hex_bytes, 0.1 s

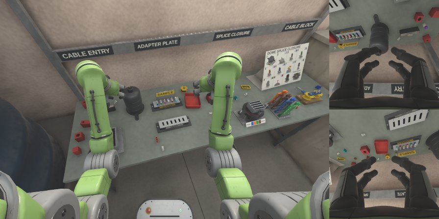R 188 472 480, 0 87 50, -100 0 0, 34, tips 18 -25 146, 18 25 147, -18 25 147, -18 -24 147. L -244 503 489, -2 86 51, -100 1 -4, 26, tips 18 22 146, 18 -20 146, -18 -20 146, -18 20 146. Base. Head 0 52. Camera 1604, 0 79 61, 100 0 0

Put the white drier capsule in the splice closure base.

800800800800800800B9B8008008008008008008008008008008008008208E789B7E97FB7D3E3D8008A18388007398458007398458008C7845800800800800800
